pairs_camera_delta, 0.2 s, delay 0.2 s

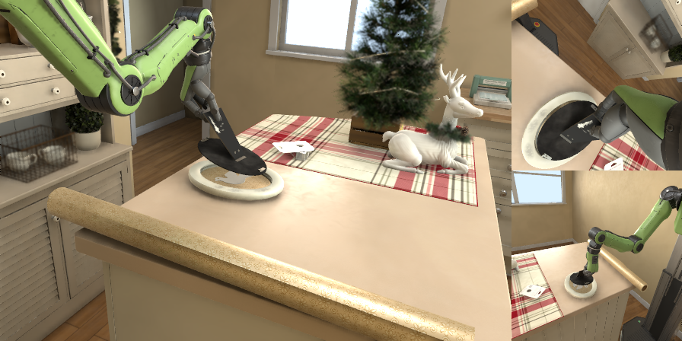R -100 -126 1032, 59 77 24, -71 36 60, 0, tips 15 38 124, 22 50 125, 6 51 125, -10 44 56. Camera 443, 5 -92 -39

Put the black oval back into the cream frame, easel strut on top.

position x=+1 y=+5 z=+1 rotation rx=+0.0 ry=+0.1 rz=+0.2 thumb thumb_x=+1 thumb_y=+21 thumb_z=-9 index index_x=-2 index_y=-10 index_z=-4 middle middle_x=+0 middle_y=-7 middle_z=-4 ring ring_x=+0 ring_y=+0 ring_z=+0
